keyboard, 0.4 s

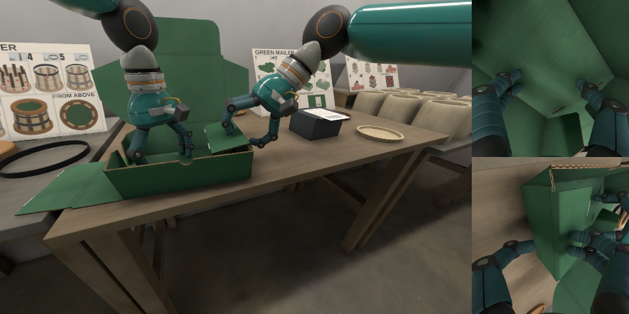R 9 149 330, -59 80 1, -79 -58 -19, 47, tips 0 -30 129, 12 36 132, -12 31 131. L -154 189 301, 0 100 0, -51 0 -86, 83, tips 0 49 146, 12 -51 147, -12 -51 146. Base. Head -15 31. Camera 992, 0 52 86, 100 0 0

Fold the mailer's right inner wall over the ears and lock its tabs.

R> a1 w1 x17 index 0 -4 -2 middle 0 -1 0 L> a3 r49 s5 i2 e6 l2 z2 thumb 0 4 -1 index 0 -1 -1
